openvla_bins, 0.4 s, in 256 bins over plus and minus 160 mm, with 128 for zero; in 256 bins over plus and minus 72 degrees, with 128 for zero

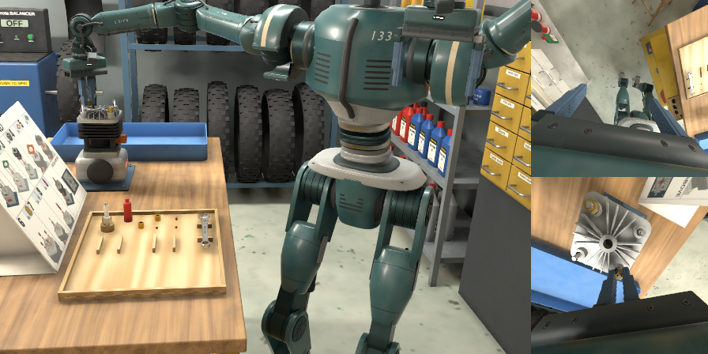R -510 -220 1597, -3 93 36, -71 23 -67, 12. L 277 -155 920, -3 93 36, -86 -21 46, 110. Base. Camera 617, 3 -93 -36

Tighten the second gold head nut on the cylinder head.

128 128 129 126 208 159 0 128 128 128 128 128 128 255 128 128 128
